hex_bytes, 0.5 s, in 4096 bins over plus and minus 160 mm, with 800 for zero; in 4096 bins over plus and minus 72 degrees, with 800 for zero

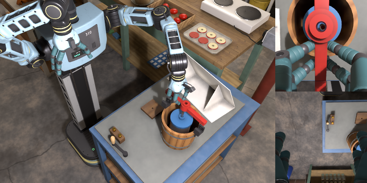R -242 607 648, 0 100 0, 75 0 66, 112, tips 19 -66 131, 19 66 131, -19 66 131, -19 -66 131. L 187 908 703, 11 99 -12, -76 0 -65, 13, tips 18 14 130, 19 -15 130, -19 -15 130, -19 14 129. Base. Camera 1199, 0 77 64, 100 0 0

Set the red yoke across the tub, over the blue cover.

8008008008008008000008008008008008008008008008008008008007F3809838800800800FFF800800800800800800800800800800800800800800800
